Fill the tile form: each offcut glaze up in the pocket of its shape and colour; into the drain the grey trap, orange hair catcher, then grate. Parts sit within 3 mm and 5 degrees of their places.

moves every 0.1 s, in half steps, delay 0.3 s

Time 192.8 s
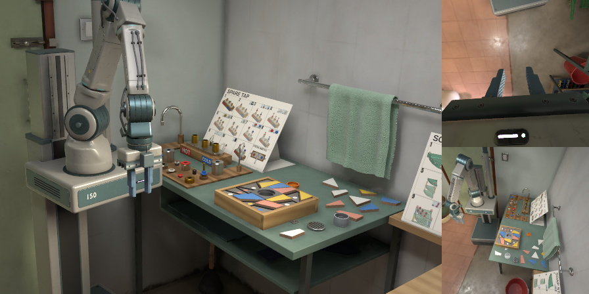C517 R452639581500600500577500564037e432519640

R501500501 B501500494
B504500499
B511500501
B520500501
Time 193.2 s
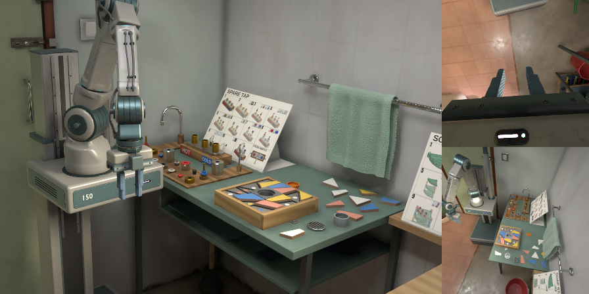C517 R447639576500600499581500558037e430519637

B529500501
B537500501
B545500501
B552500501
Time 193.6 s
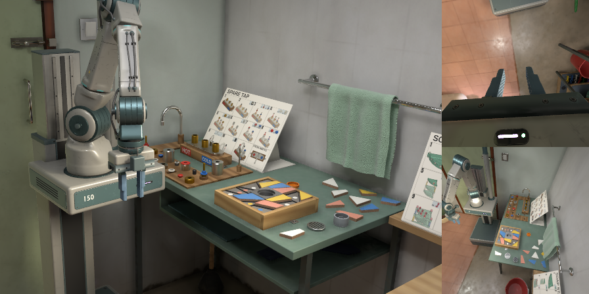C517 R450639573500600499581500558037e433519634

B557500501
B562500500
B566500500
B569500500
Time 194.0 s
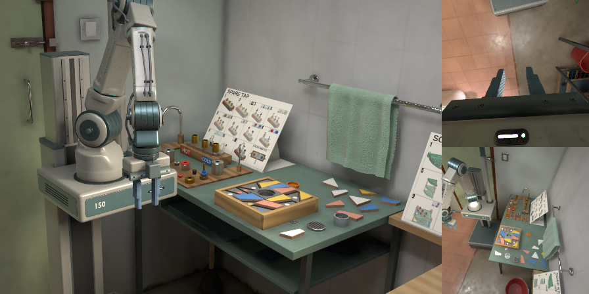C517 R464639557500600499581500559037e450519615

B571500501
B572500501
B571500501
B570500501
